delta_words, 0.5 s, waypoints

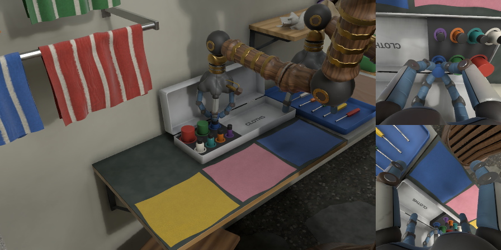R 391 590 1129, 0 100 0, -80 0 -61, 195, tips 0 -110 179, 109 0 179, 0 109 179, -109 0 179. L 73 670 1184, -4 100 6, -10 6 -99, 27, tips 0 23 179, 23 -1 178, 0 -24 179, -24 0 179. Base. Camera 1541, -2 52 86, 100 5 0

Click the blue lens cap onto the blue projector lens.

R right 0 tipaway 0 L left 1 down 6 near 2 close 14t500480489i473501484m499530482r528499483 B500500500
